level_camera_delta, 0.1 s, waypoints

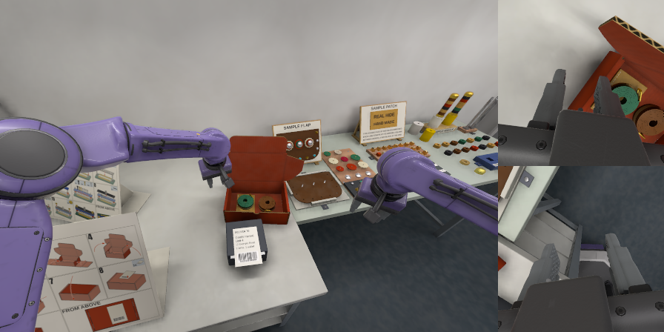R 339 471 320, 11 98 18, 85 0 -52, 55. L -118 502 469, -11 96 24, 93 1 38, 35. Base. Head -2 42. Camera 632, 0 67 74, 100 0 0

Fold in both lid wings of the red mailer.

R499500500500500500500 L499500500500500500500 B500500472 E499500
